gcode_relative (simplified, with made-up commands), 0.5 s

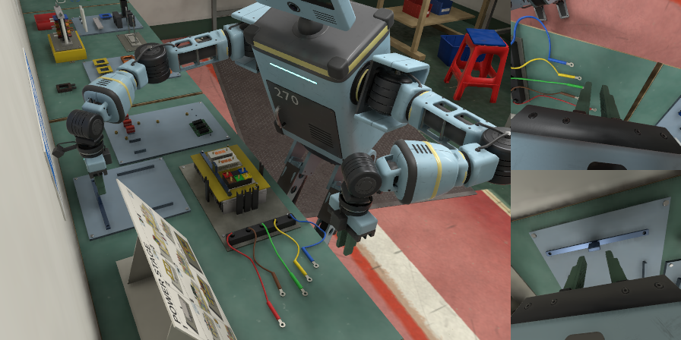R 651 -277 65, -1 0 -100, -34 -94 0, 36. L 403 390 143, 1 0 -100, 32 95 0, 17. Base. Camera 1084 723 911, -58 -54 -61, -69 72 3

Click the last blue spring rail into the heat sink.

T1 G91 G1 X7.8 Y-2.4 Z-29.2
